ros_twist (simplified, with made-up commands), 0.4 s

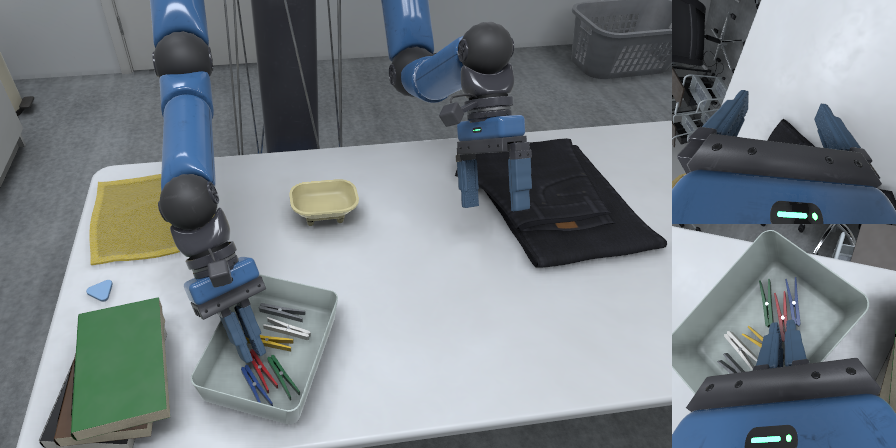R 836 -120 25, 57 28 -77, 44 -90 1, 10. L 699 262 139, 60 1 -80, -74 -37 -56, 94. Camera 1281 -63 692, -71 10 -70, 14 99 0

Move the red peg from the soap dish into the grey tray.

right_twist: {linear: {x: 0.001, y: -0.001, z: 0.012}, angular: {x: 0.00, y: 0.00, z: 0.00}}
right_gripper: {position: 0.025}
left_twist: {linear: {x: 0.000, y: 0.000, z: 0.000}, angular: {x: 0.00, y: 0.00, z: 0.00}}
left_gripper: {position: 0.094}
